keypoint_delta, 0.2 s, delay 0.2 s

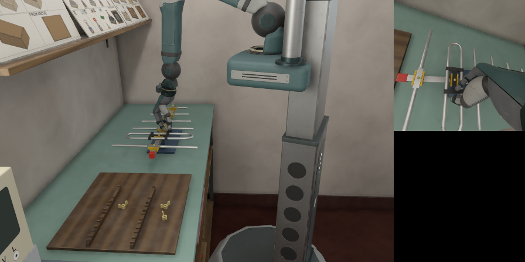R -140 502 1242, 28 89 -35, -70 44 56, 5, tips 15 32 124, 16 61 125, 6 43 74. Base. Camera 623, -1 39 92, 100 3 0

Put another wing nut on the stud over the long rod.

R504499363507512534489509522t500500500i500500500m500500500 B500500500
